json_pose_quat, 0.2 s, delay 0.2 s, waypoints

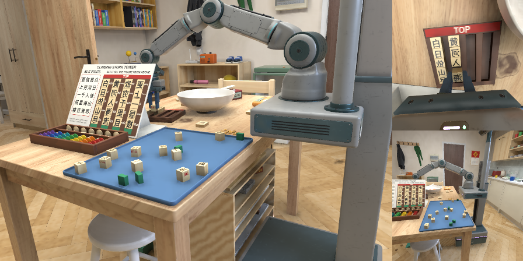R 726 1 63, 0 0 -100, -98 -21 0, 23. Base. Camera -159 1058 334, 51 -81 -28, -85 -52 -5
{"arm": {"position": [0.726, 0.001, 0.063], "rotation": [0.000, 0.778, -0.628, 0.003], "gripper": 0.023}, "base": [0.000, 0.000, 0.000]}

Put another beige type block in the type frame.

{"arm": {"position": [0.727, -0.002, 0.042], "gripper": 0.013}}
